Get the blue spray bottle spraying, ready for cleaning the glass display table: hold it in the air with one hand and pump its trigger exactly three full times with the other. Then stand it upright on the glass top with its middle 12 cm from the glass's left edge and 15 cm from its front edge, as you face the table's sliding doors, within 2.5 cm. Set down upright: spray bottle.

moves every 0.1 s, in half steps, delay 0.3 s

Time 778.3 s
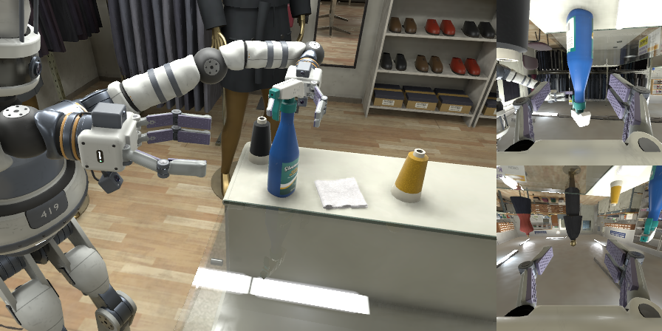C534 R483562357599511502498500600089e381562305 L526587435471531409595500470097e477572473

L495508480500502500500
L488516461500504500500
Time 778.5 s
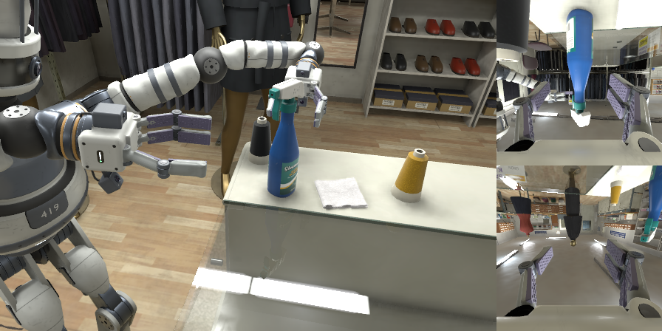C534 R483562357599511502498500600089e381562305 L526587435471531409595500470097e477572474

L483526443500506500500
L479538435500506500500
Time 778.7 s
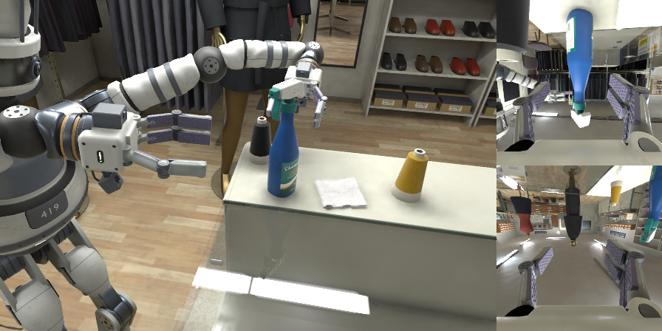C534 R483562356599511502498500600089e381562305 L526587434471531409595500470097e476572474

L479548433500506500500
L479552439500506500500
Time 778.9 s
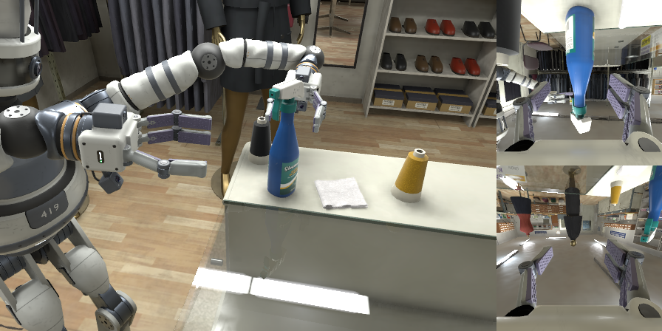C534 R483562357599511502498500600089e381562305 L525589430470531410595500468097e476569473

L482554451502506500500
L488550463502504500500
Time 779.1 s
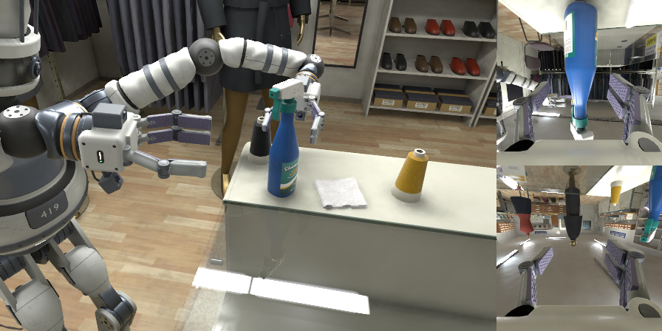C534 R483562356599511502498500600089e381562305 L523593423468530410594500466097e475566471

L493542478502504500500
L495530486500504500500
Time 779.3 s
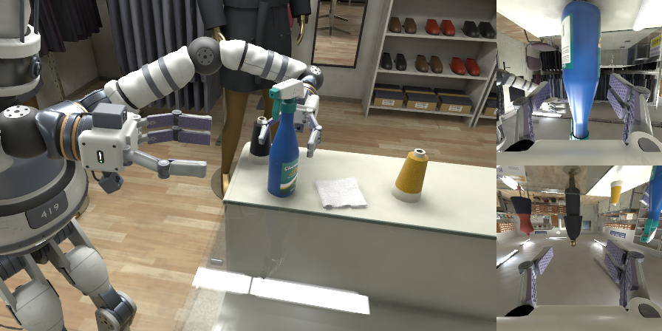C534 R483562356599511502498500600089e381562305 L521598418466530411593500464097e475565468

L498516494
hold
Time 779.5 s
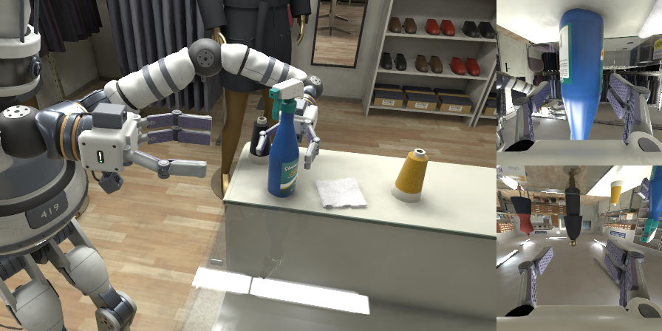C534 R483562356599511502498500600089e381562305 L520603414464531412593500463097e475565467

hold
L500500502500500500460
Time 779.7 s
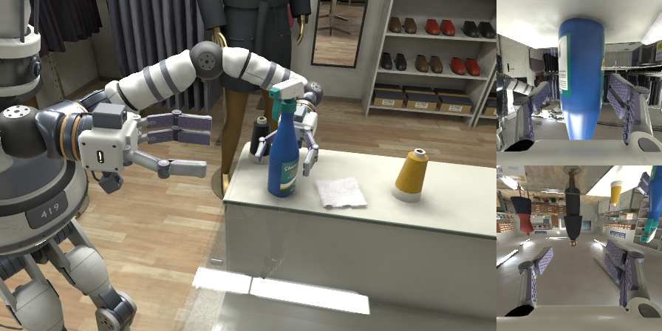C534 R483562356599511502498500600089e381562305 L519605413463531412592500461097e476566466

L500500502500500500460
L500500500500500500460
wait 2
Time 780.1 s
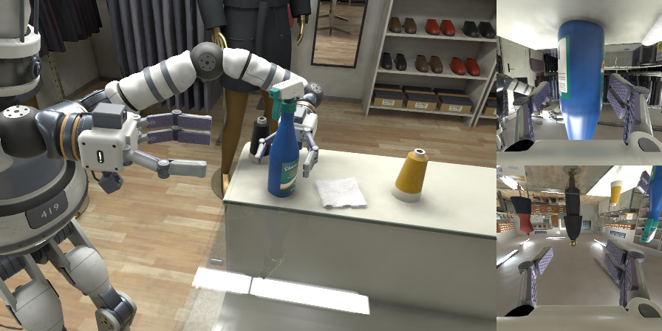C534 R483562356599511502498500600089e381562305 L519606413463531412592500461097e476567465

L500500500500500500461
hold
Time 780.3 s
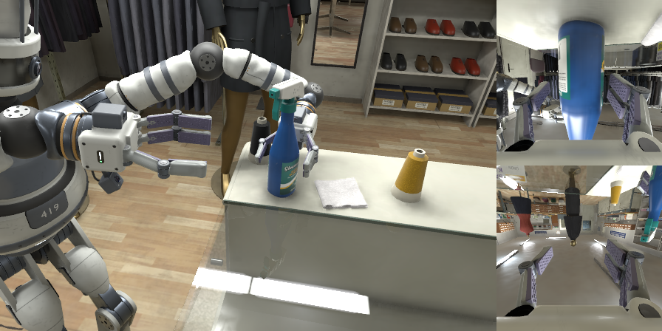C534 R483562356599511502498500600089e381562305 L519606413463531412592500461094e476567465

hold
hold
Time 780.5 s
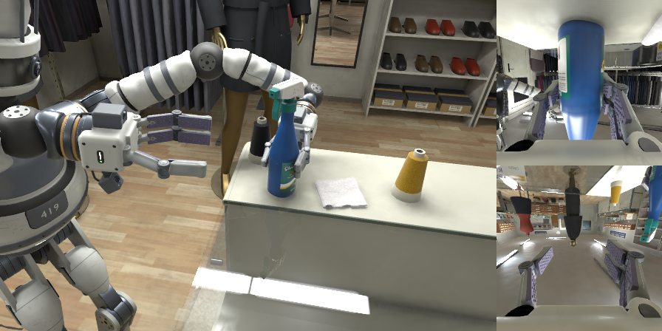C534 R483562356599511502498500600089e381562305 L519606413463531412592500461059e476567465

hold
R508500504 L500476498
R518500509 L498452494500498500500e488474493
R525500515 L499424476500488498500
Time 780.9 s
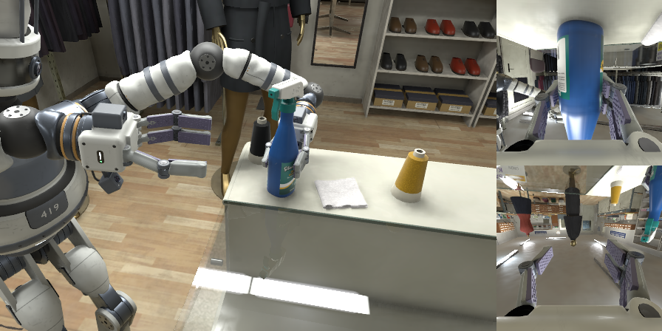C534 R483562356599511502498500600089e381562305 L519606413463531412592500461059e476567465

R529500515 L498416456500478498500
R531498517500498498500 L497428430498470498500
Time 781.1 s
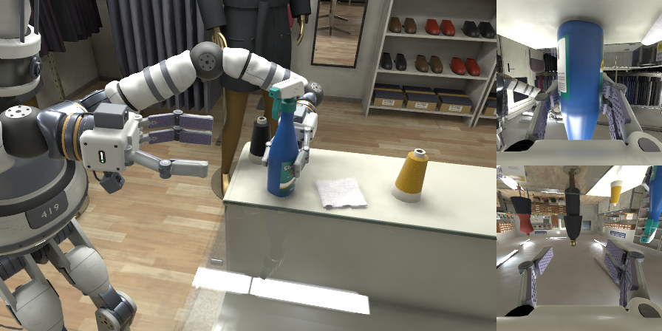C534 R484562357599511502498500600089e382562305 L519604413463531412592501462059e476567465

R533500518 L498454414498464500500
R531502519 L499478402498460500500e449434472
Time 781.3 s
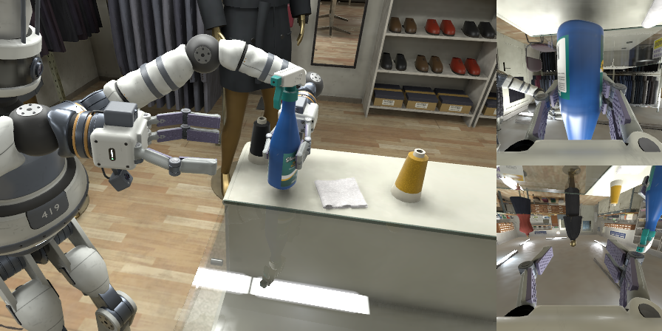C534 R487562358599511502498500600089e384562306 L519597410468531411594500466059e474562465

R531502519 L497490398500458500500e450440456
R531500517 L497498400500460500500e448446422
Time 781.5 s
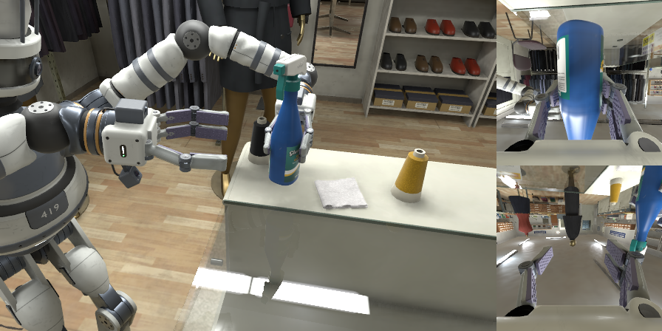C534 R490562360599510502498500600089e387562308 L519590403477531408597500476059e469554464

R531500517 L497504402500460500500e443454389
R529500515 L498504410502460500500e436464371
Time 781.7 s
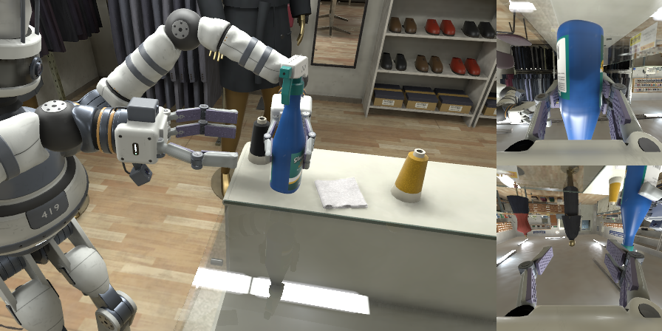C534 R493562362599510502498500600089e390562310 L519589393490530405599500490059e464548462

R523502515 L498506422502460500500e430478373
R518500511500498500500 L499504442502464498500e435490391
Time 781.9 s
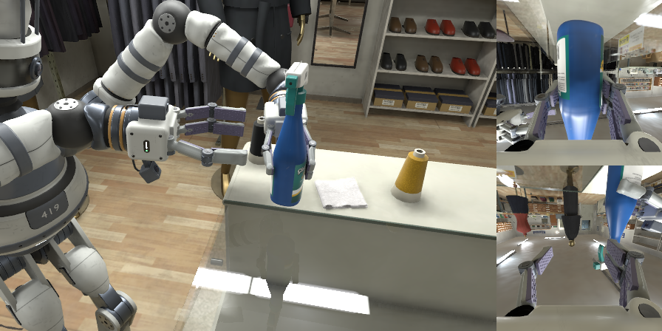C534 R496562364599510503497500600089e393562312 L519589384503530405600501503059e460543456

R512500509 L500502460500470498500e446498413
R506498504 L501498478500484498500e466500450
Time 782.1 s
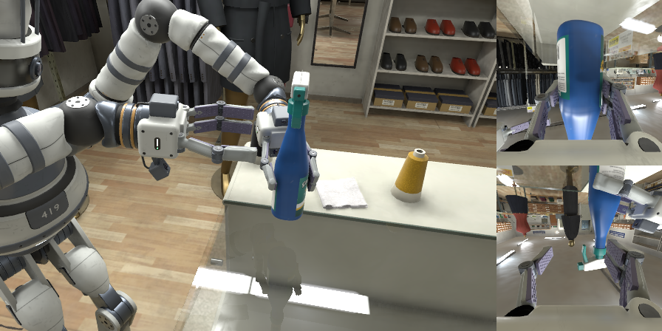C534 R499562365599510502498500600089e395562315 L519590375516531406599501517059e454539443

L498500492
hold
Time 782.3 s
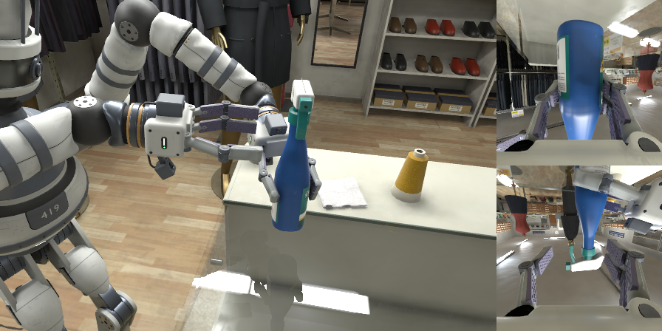C534 R501562366599511503497500600089e397563316 L519590370527531409596500529059e447538432

hold
hold
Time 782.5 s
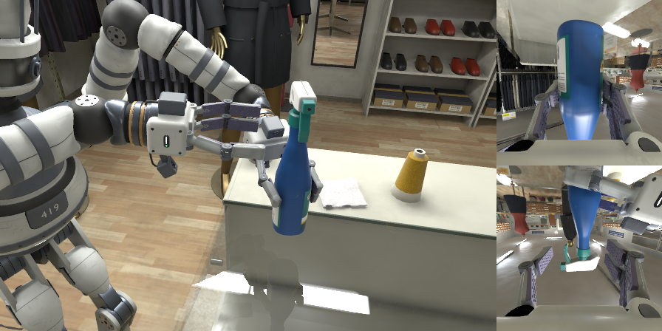C534 R501562367599510503497500600089e397562317 L519590368531531410594500533059e443538427

hold
R526500503500504500500
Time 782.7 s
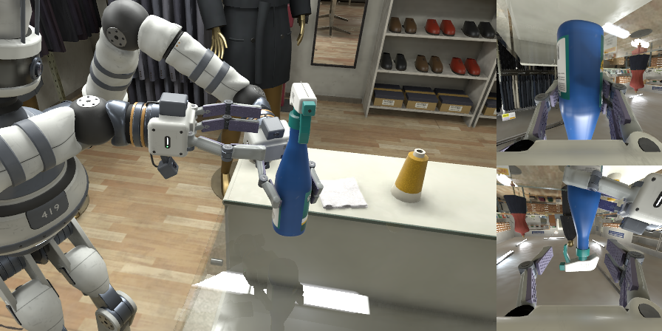C534 R502562367599510503497500600089e397563317 L519591368531531410594500533059e443538426

R554500506500506500500
R574500505500508500500
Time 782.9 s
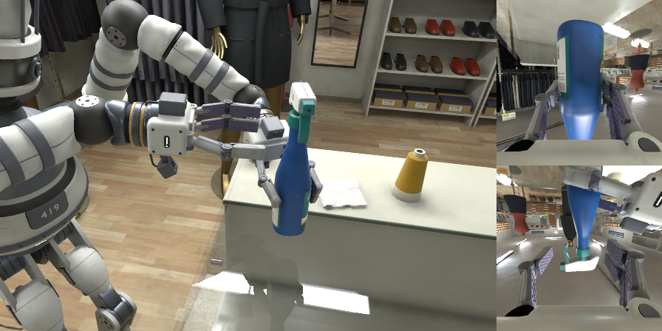C534 R501562367599510503497500600089e397562317 L519590368531531410594500533059e443538426

R576500502500510500500
R562498499500510500500
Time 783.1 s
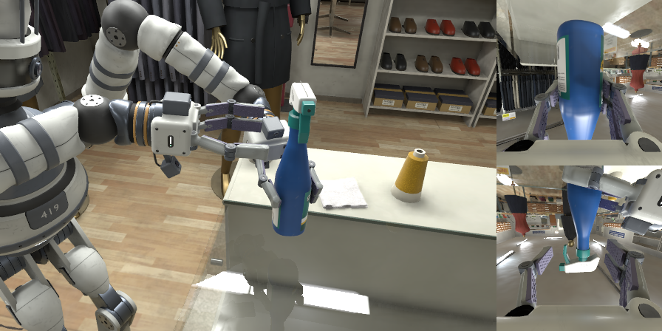C534 R504562367599510502498500600089e398563318 L519590368531531410594500533059e443538426

R544498498
R522498499500504498500
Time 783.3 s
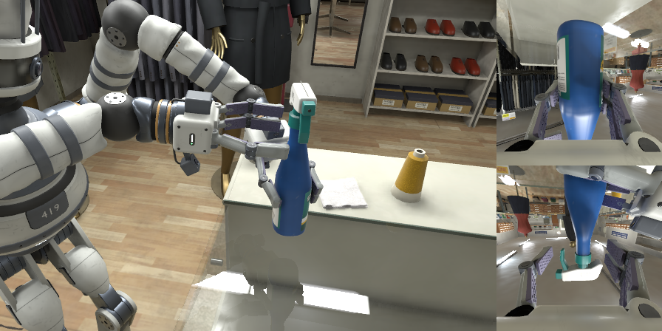C534 R512562367599511499501500600089e403563322 L519591368531531410594500533059e443538426

hold
hold
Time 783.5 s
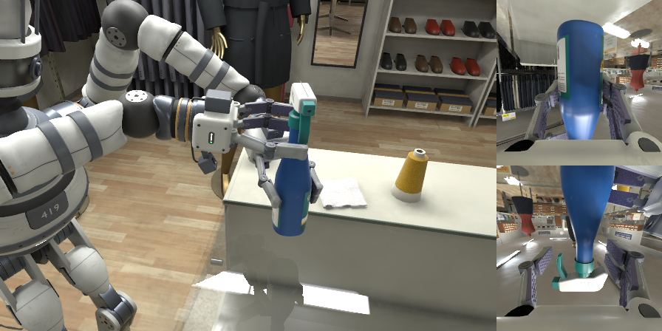C534 R518562367599511496504500600089e407564328 L519591368531531410594500533059e443538426

hold
R500500500500500500460
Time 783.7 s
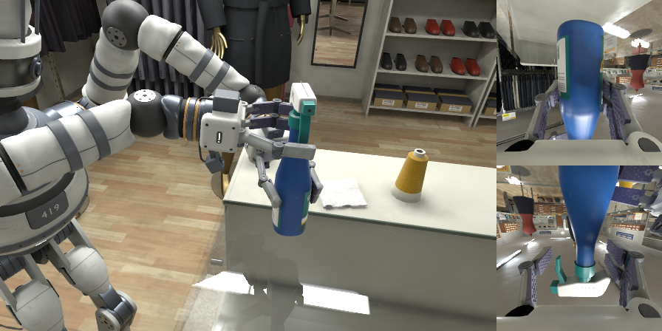C534 R520562367599511495505500600089e408564330 L519591368531531410594500533059e443538426

R500500500500500500460
R500500500500500500460
hold
